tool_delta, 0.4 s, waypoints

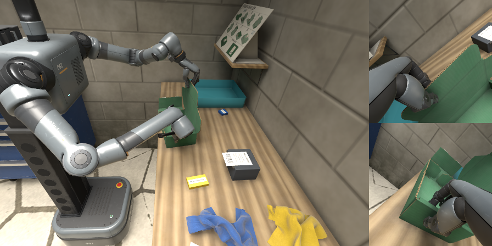R -14 609 688, 0 99 16, -14 -16 98, 0, tips 15 36 123, 24 55 122, 6 46 61, -14 43 57. L 51 393 855, 0 100 -1, -100 0 -6, 0, tips 17 -36 124, 24 -51 125, 6 -49 122, -12 -45 119. Base. Camera 662, 3 59 80, 100 -5 0

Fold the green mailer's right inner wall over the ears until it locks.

R516492505499500512500t505530486i498480489m500499502r500500500 L519495501500500501500t501472488i498521490m500504498r500501499 B500500499
